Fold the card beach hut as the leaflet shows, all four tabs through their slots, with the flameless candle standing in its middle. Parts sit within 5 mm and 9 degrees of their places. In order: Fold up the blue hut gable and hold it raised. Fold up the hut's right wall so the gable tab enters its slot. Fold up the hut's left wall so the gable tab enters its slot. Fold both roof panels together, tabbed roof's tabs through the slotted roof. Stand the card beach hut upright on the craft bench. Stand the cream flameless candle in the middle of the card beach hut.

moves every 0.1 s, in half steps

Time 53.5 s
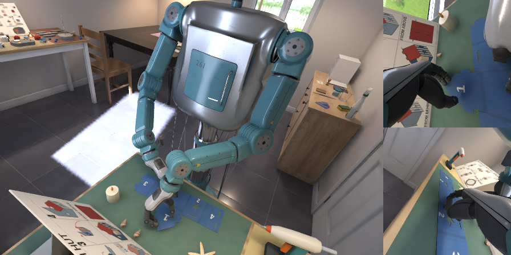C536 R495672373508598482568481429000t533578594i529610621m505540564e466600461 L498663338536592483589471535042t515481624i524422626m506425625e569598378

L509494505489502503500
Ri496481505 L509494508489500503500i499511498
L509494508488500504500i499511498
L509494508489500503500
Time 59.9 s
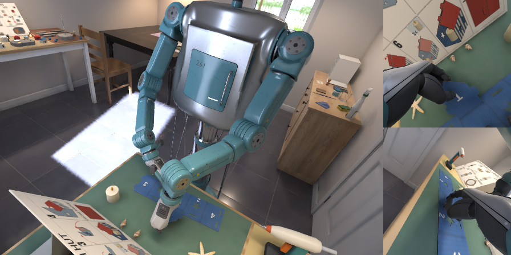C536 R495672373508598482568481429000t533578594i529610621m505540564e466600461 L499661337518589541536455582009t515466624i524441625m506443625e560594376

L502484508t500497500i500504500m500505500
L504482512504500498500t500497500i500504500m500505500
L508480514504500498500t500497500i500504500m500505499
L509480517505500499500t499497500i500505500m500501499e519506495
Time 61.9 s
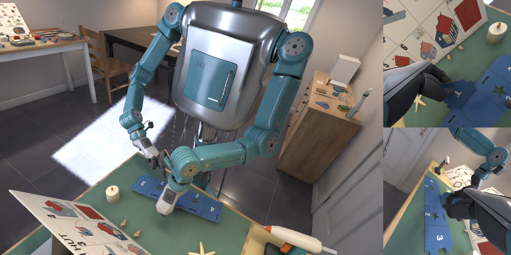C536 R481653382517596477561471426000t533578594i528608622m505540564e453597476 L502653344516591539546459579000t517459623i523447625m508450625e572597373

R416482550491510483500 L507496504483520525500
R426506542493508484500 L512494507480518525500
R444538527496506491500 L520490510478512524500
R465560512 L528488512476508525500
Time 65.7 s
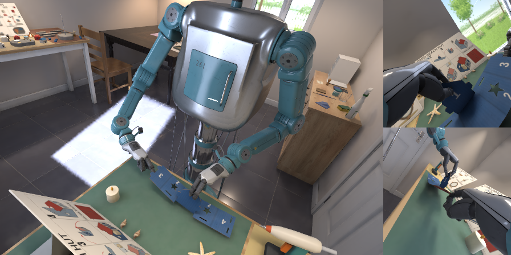C536 R474662384525592470559461429000t533578594i529610621m505540564e456599477 L522646352454585474555550567000t513459623i518446625m502451624e617600416

R526450495e481490519
R533452492e484490511
R536456487e491494504
R544462482e498500496 Lt498478490i501515493m498511494
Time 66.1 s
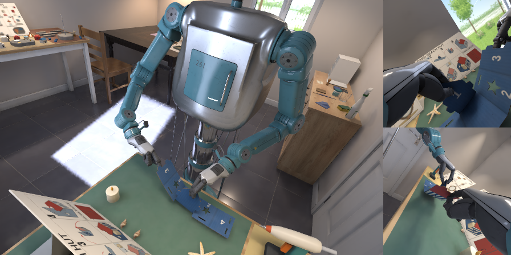C536 R481652382525592470559461429000t533578594i529610621m505540564e453597479 L522646352454585474555550567000t515459623i519447625m507450625e617600416

R548472478e504502489
R549486476
R545496476 Lt497478490i497509496m497513492
R538504479
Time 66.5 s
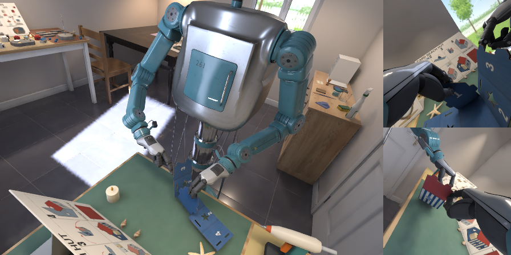C536 R490648378525592470559460429000t533578594i529610621m505540564e456598476 L522646352455585474555550567000t514460623i525449624m508448626e617600416

R530512481i499500501
R525516485
R523518486 Lt499478490m496514492
R519518488
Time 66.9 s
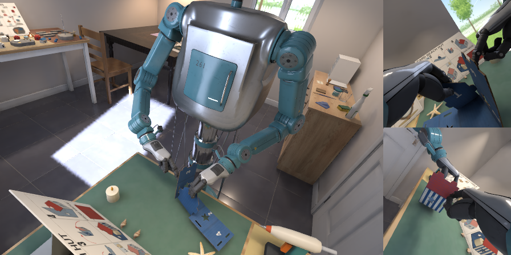C536 R496651373525592470559460429000t533578594i528610622m505540564e460599472 L522646352455585474555550567000t514459623i524449624m508448626e617600416

R515516490
R514514492i500499500
R514514492 Lt501478490m499515491
R512512491i501500500
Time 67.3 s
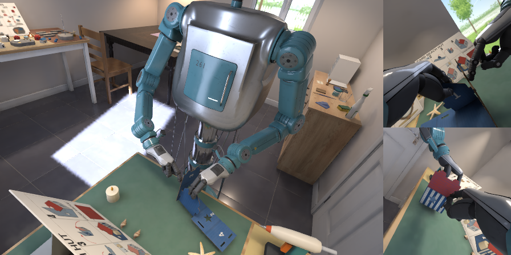C536 R500654371526592469558460429000t533578594i528610622m505540564e463600469 L522646352455585474555550567000t513459623i524448624m506448626e617600416

R511508493i501502499
R505506496500500500500
R503504499i501501499
Ri501499500
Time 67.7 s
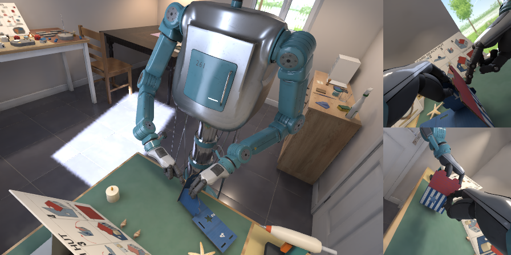C536 R501655370526591469558460429000t533578594i529613620m505540564e464601468 L522646352455585474555550567000t513459623i524449624m507448626e617600416

Ri500498500
R497502501i500497501 Lt503478491i497510496m498516491
R486500512i500496501
R471498525 L501496498
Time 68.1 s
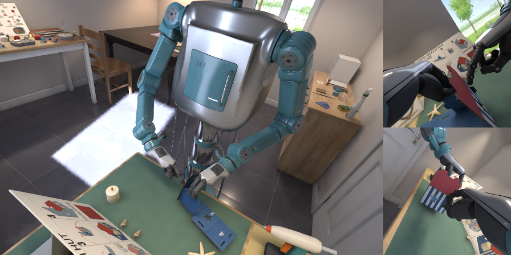C536 R500655371526592469558460429000t533578594i529610621m505540564e463601469 L522646352454585474555550567000t513459623i523448625m506448626e617600416

R462492533i500499501 L504482489
R456486539 L507462481500502500500
R450476540i500501500 L504448486498510499500e543482437
R445464533500498500500 L497444498498518499500e547474421
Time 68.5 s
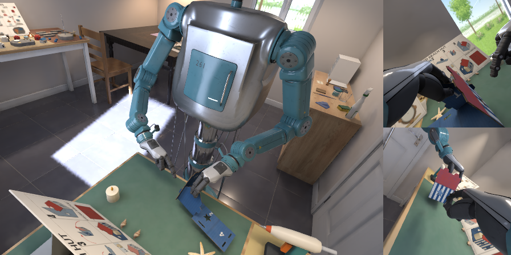C536 R491652379526592469558460429000t533578594i529610622m505540564e457599477 L522639349454585475557550565000t514460624i523448625m506449626e623598409

R444456504496494502500 L491448511498526499500
R446452473493488503500 L487452522497532498500
R451454450493486503500 L485456528497536498500
R455456438493486503500 L481458531497538498500
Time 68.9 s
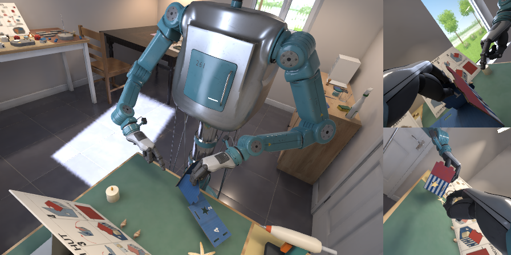C536 R479642375526591468564459435000t533578594i529610621m505540564e450595474 L520629354451585483571551550000t514460624i523448625m506449626e631590391

R456460437492486505500 L481458531497536498500t503477490i498511495
R456460437492484505500 L481458531497536498500
R456458437492484505500 L482458534498536499500
R459460436492486505500 L481458531498536499500
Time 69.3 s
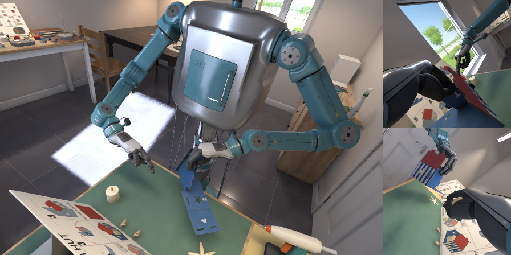C536 R470634362527590466572457446000t533578594i529610621m505540564e448589458 L516620361449586494582550528000t514460624i523448625m506449626e632580372

R470468438494486506500 L481458531497536498500
R487482443495486504500 L481458531497536498500
R514504464496492502500 L481460531497536498500
R538526488 L484462527498534499500
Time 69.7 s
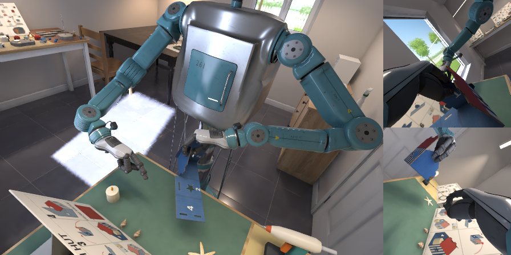C536 R468630350528589464578457454000t533578594i529610621m505540564e451582442 L512611368450587505587549504000t514460624i523448625m506449626e627569356

R543534502499500502500 L487468525498528499500
R535526504 L489474519498520499500
R520514502 L494486510498512499500
hold
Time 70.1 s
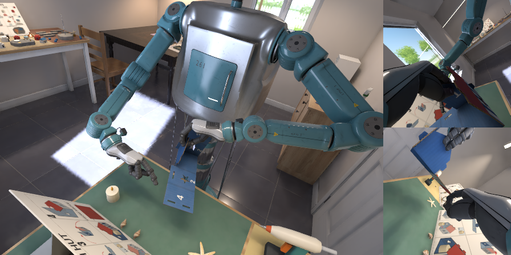C536 R475635351528589464578458455000t533578594i529610621m505540564e454585443 L510606372453587511587548490000t514460624i523448625m506449626e623561349

hold
hold
hold
R515508509507502500500
R535512516513504501500
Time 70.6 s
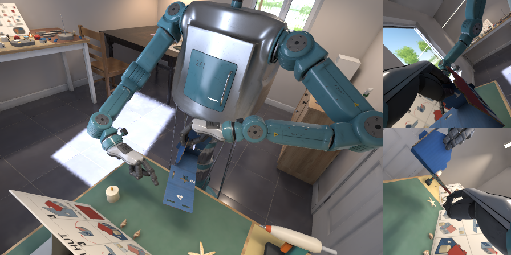C536 R476636352527590466578458453000t533578594i529610621m505540564e454586444 L510606372453587511587548489000t514460624i523448625m506449626e622561348

R545508511513502501500
R546498502e502504504 L500498500
R535482496e496498502 Lt504477489i498510495m498515490
R522466495
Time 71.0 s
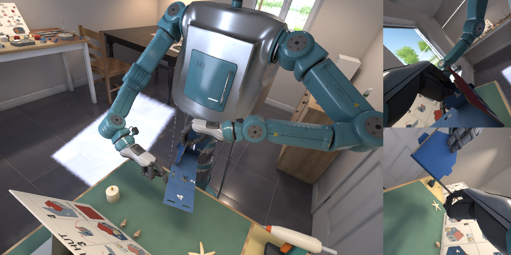C536 R485635353526592471578462450000t533578594i529610621m505540564e454587446 L510606372453587512587549489000t515460624i523448625m506449626e622561348

R515456498
R517452503
R517452510
R516456516
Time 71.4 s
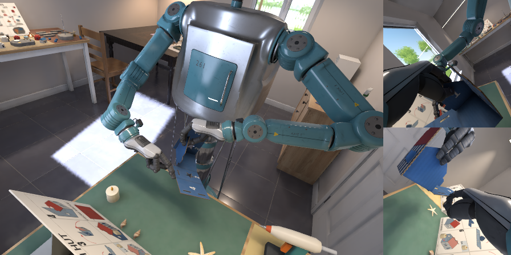C536 R488626353526592471578462450000t533578594i529609621m505540564e451586447 L510606372453587511587549489000t516460623i524447625m507450625e622561348

R514462523i500501500
R514466527
R511474528
R508482526
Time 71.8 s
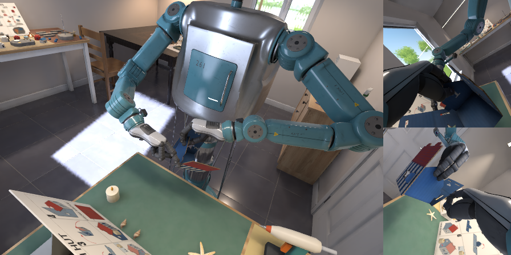C536 R491618359526592471578462450000t533578594i528610622m505540564e448586452 L510606372453587511587548489000t516460623i524447625m507451624e622561348

R507488523
R507490520500500500500i500501499
R504492521
R504494521
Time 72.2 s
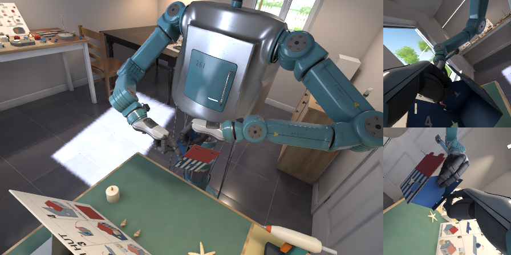C536 R492616363526592470578462450000t533578594i528609621m505540564e446587457 L510606372453587511587548489000t516460623i524447625m507451624e622561348

R504496521i501502499
R503498518
R504498512
Ri503501500
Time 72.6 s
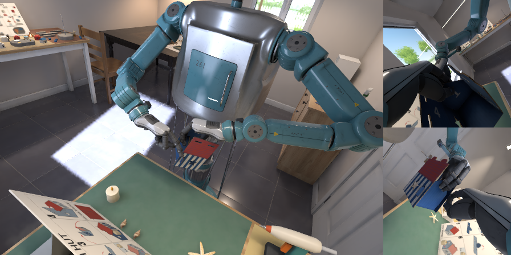C536 R493615367526592470577462449000t533578594i526610621m505540564e445587460 L510605373453587512587549489000t517460623i524447625m507451624e623561348

hold
Ri504501500 L499502497500500500500
R499498502i504501499
R488496500i505501499
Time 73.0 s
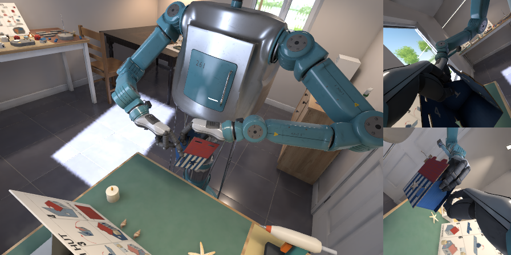C536 R493615367526592470577462449000t533578594i527610622m505540564e445587460 L510606373453587512587549489000t517460623i524446625m507451624e623561348

R476492497
R464488495
R457490493500500500500i500501500 L498502499
R454498503503504499500i498500501 L495512492500492496500
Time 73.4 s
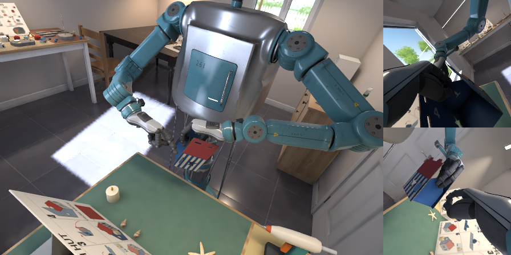C536 R486613366526592471577462450000t533578594i532611621m505540564e443585459 L510606372453587512587549489000t516460623i524447625m507451624e622561348

R454506514504506500500i497499501 L493524484500484493500
R455516529506508501500 L490536478502476489500
R459524538508512502500i499499500 L487546471501470487500t501477490i497512495m497513492
R462530545511514502500 L484550469502468485500
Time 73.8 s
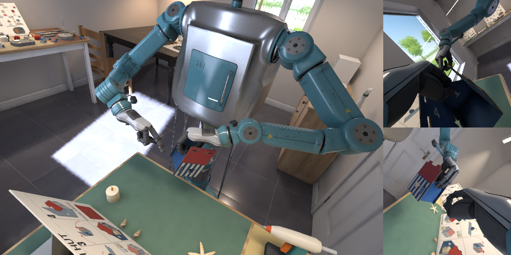C536 R476616371524593473574465443000t533578594i529610622m505540564e440585466 L508613367458591505591542504000t516460623i524447625m507451624e621570353

R463532546511514502500 L483552466502466485500
R467534548509514501500 L483552466500466484500
R473536549511516502500 L483552466500466484500e463546522
R483538548512516503500 L482550468500466484500
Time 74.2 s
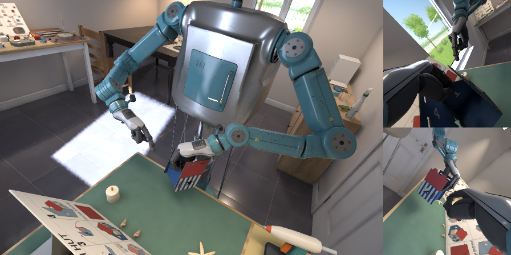C536 R469624382520595478568470433000t533578594i529610621m505540564e438585477 L505625360469595498591531528000t516460623i523447625m507451624e614581358

R493538543513518501500e495496544 L484552469500466484500
R508538537513518501500 L485554467500468484500
R520536533513518501500 L484554469501470487500
R527532525512518503500 L488556474500474488500
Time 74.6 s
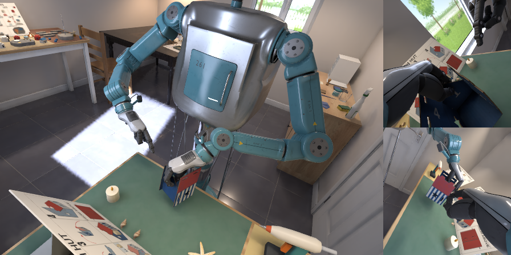C536 R470632390517597485558478422000t533578594i529610621m505540564e438585485 L501636353481598493585520549000t516460623i523447625m507451624e605590363

R525526520511516502500 L491558480501480491500
R521522515509512501500 L495554490
R516516512506508501500 L497546498
R510508506 L500534500498500499500
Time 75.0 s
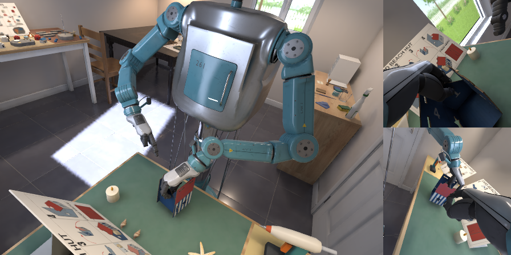C536 R474636394514598490551484415000t533578594i529610621m505540564e440587488 L500648350485599492581517556000t516460623i523447625m507451624e600594368

L502522501t500482492i498509496m498510494
L502512501t500494498i500503499m499503498
L500506500t500501500i500499500m499500500
Lt500501500i500499500m499499500
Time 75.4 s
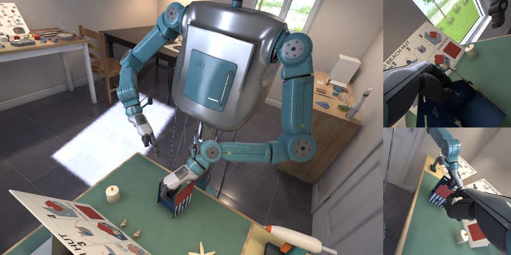C536 R475637394514598490551484415000t533578594i529610621m505540564e441587488 L500651350486599491581517556000t516461624i524446625m508450625e599595369

L500502500t500502500i499498500m500498500
Lt500502500i500498500m500498499
Lt500506500i500494500m500493499
Lt499509500i500492500m500488500
